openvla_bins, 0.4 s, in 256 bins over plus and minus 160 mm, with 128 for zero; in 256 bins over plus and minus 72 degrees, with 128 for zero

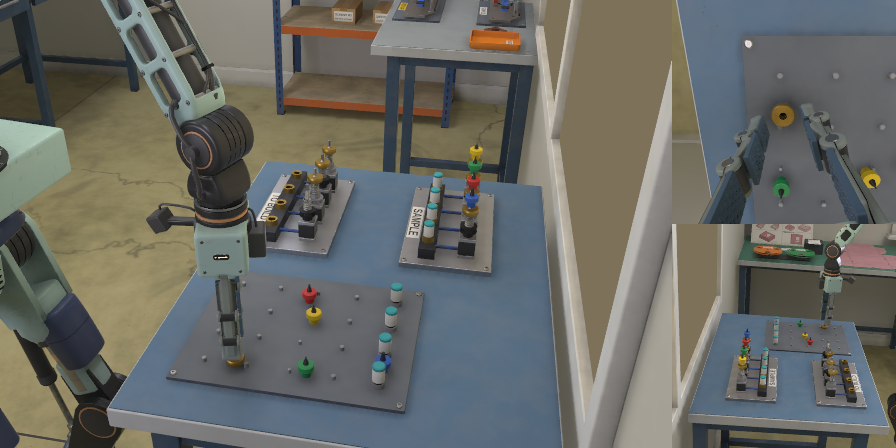R -138 146 987, 0 86 51, -7 -51 86, 37. Base. Camera 673, 0 -86 -51

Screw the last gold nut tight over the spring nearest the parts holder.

128 142 137 128 128 128 67 128 128 128
